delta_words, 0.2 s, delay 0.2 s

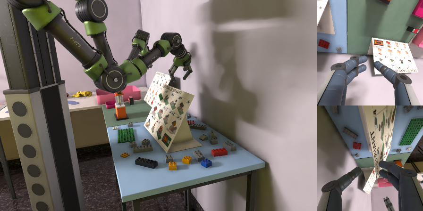R 101 167 1168, -11 85 51, -97 1 -23, 40, tips 0 -29 145, 12 28 147, -12 28 147. L -81 124 1546, 20 92 33, -43 -23 88, 15, tips 0 17 145, 12 -15 146, -12 -15 146. Base. Camera 492, -2 26 97, 100 6 0

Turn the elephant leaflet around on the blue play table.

R left 27 down 22 away 18 tipnear 1 ccw 5 open 1t500500500i500500500m500500500 L right 0 tipaway 0 open 1t500500500i500500500m500500500 B500500500
